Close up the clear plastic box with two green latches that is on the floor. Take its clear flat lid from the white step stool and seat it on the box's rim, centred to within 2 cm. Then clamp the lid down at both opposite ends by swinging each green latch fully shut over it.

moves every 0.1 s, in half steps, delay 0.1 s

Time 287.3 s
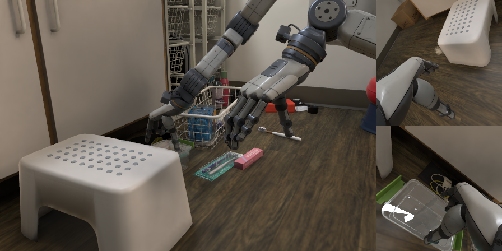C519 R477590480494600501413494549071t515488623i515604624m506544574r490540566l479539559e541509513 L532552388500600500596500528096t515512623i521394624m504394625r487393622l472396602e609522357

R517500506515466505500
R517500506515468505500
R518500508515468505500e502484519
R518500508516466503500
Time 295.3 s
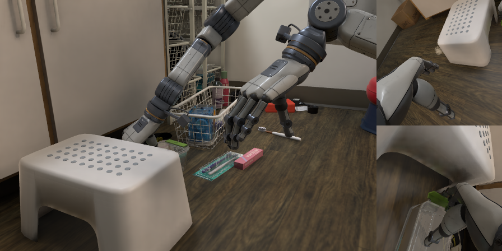C519 R463597460493594532418513444072t513486622i515604624m506543574r490540566l478539560e523506495 L532552388500600500596500528096t515512623i521394624m504394625r487393622l472396602e609522357

R504504506497504505500t502513502i500488501
R506502507496504509500t502518502i500496501
R508498510492506512500t502518502i500505499
R509498513489508515500t503515501
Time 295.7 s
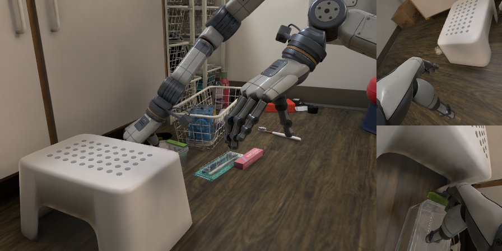C519 R464596460491595531416509446063t511493623i515599625m506543574r490540566l478539560e525506497 L532552388500600500596500528096t515512623i521394624m504394625r487393622l472396602e609522357

R509500513490508517500t504503501i500496501
R509500513490508517500t504506502i500489502m500500498r500500498l501500499
R509504513492510512500m500500497r500500497l501500498
R510506516497512507500m500500497r500500497l500500497
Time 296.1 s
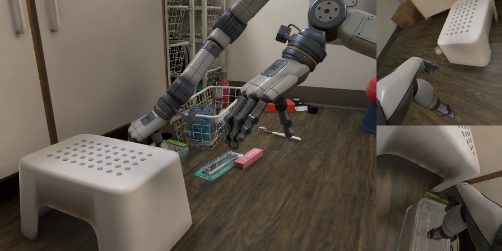C519 R465594462482595525412497452053t511500625i515593627m506544573r490540565l479539559e531508503 L532552388500600500596500528096t515512623i521394624m504394625r487393622l472396602e609522357

R513510515499510502500i500498500m500500497r500500497
R511512514501508498500t504503501i500499500m500500497l500500498
R508514512503506495500t504502500i501499499m500500497r500501498l500501498
R507514510503504495500t503502500i501500499m500500497r500501498l501501498
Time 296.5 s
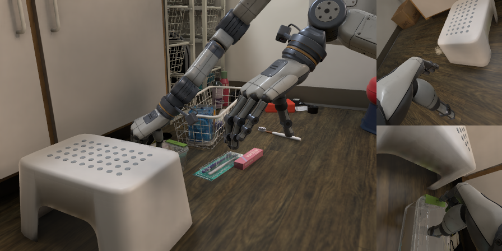C519 R466594463484595526410496457045t512505626i514587628m506544569r490541562l478540556e532508504 L532552388500600500596500528096t515512623i521394624m504394625r487393622l472396602e609522357

R507514508t503503500i501498499m500500497r500501497l501501498
Rt502505500i501497499l500501498
Rt502506501i501496500m500501498r500501497l500500498
Rt502503500i501497499m500501498l500500498
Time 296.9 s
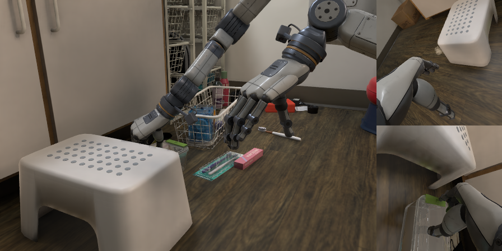C519 R466593463484595526410496457045t513507626i514589627m506544566r490542559l478541553e532509504 L532552388500600500596500528096t515512623i521394624m504394625r487393622l472396602e609522357

Rt502497500i500501500m500501499r500501499l500500499
Rm500500501r500500501l500500501
Rm500499502r500499502
Ri501500500m500499502l501499502
Rm500500502
